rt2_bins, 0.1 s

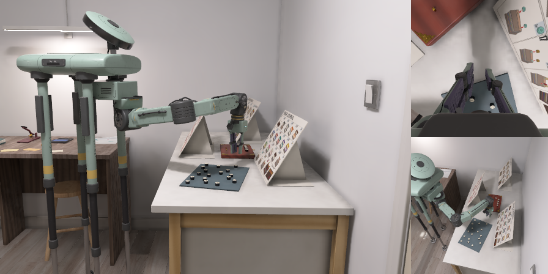R 719 172 75, 1 1 -100, 94 -34 0, 25. Base. Camera 1022 -1515 462, -26 95 -19, 96 27 1

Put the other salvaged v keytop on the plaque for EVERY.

0 131 112 123 129 128 132 203 128 128 128
